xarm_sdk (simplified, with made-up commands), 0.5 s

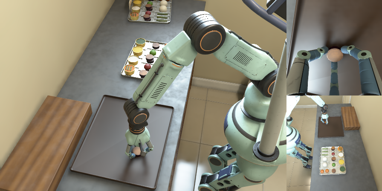R 365 336 22, 0 -1 -100, 99 16 0, 38, tips 0 -25 147, 24 14 147, -25 15 146. Base. Camera 55 933 1067, 29 -62 -73, -91 -42 -1
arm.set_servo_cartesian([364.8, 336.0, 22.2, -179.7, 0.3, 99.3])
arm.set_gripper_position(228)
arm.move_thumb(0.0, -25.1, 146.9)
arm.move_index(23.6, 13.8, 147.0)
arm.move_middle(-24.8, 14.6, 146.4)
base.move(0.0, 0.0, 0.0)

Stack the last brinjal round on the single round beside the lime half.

arm.set_servo_cartesian([367.9, 327.4, 51.2, -179.8, 0.3, 99.3])
arm.set_gripper_position(127)
arm.move_thumb(0.0, -19.0, 144.8)
arm.move_index(16.6, 9.8, 144.1)
arm.move_middle(-17.8, 10.6, 144.5)
base.move(-0.1, 0.0, 0.0)
